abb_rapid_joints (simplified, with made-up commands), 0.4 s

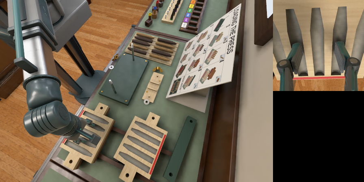R joints 43 86 11 136 0 -86 -42, 494 -412 64, 0 0 -100, -1 -100 0, 54. Torso joints 641. Base. Camera 733 -394 580, -21 40 -89, 92 39 -4
MoveAbsJ [42.9,86.3,11.1,136.2,0.0,-86.3,-42.4], v10, fine, tool0;
g_MoveTo 54.4;
Set_torso [640.8];
Set_base [0.0,0.0,0.0];

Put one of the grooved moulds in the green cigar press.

MoveAbsJ [42.9,86.2,11.2,136.2,0.0,-86.2,-42.4], v10, fine, tool0;
g_MoveTo 14.3;
